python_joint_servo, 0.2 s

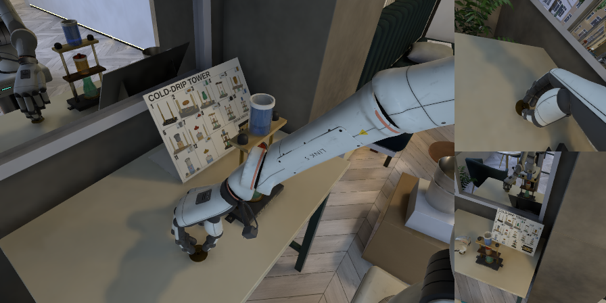R joints -3 9 133 69 23 -106, 540 114 34, 1 1 -100, 82 57 1, 15, tips 22 48 177, 34 84 178, 9 85 178, -14 57 94, -30 56 84. Torso joints 396. Base. Camera 221 393 689, 49 -60 -64, -76 -65 2
arm.servo_j([-0.049, 0.153, 2.315, 1.210, 0.395, -1.854])
arm.gripper.move(0.015)
arm.move_thumb(0.022, 0.048, 0.177)
arm.move_index(0.034, 0.084, 0.178)
arm.move_middle(0.009, 0.085, 0.178)
arm.move_ring(-0.014, 0.057, 0.094)
arm.move_little(-0.030, 0.056, 0.084)
torso.move(0.396)
base.move(0.000, 0.000, 0.000)

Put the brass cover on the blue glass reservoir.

arm.servo_j([-0.048, 0.165, 2.319, 1.266, 0.389, -1.912])
arm.gripper.move(0.005)
arm.move_thumb(0.022, 0.054, 0.177)
arm.move_index(0.034, 0.078, 0.178)
arm.move_middle(0.009, 0.080, 0.178)
